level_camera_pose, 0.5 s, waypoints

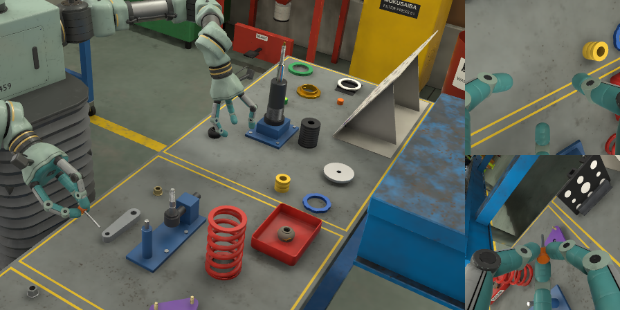R -236 751 866, 72 44 -53, -48 88 7, 8, tips 0 -11 146, 10 7 146, -11 7 146. L 75 863 1372, 32 93 -15, 88 -36 -32, 71, tips 0 44 147, 38 -22 146, -37 -21 146. Base. Camera 995, 4 57 82, 100 -7 0
R441688467572544447452588507008t500500500i500500500m500500500 L519716593532593485588464468071t500500500i500500500m500500500 B500500500

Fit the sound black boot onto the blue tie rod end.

R441688467572544447452588507000t500510495i480493489m519492489 L503734630502600499594498465071
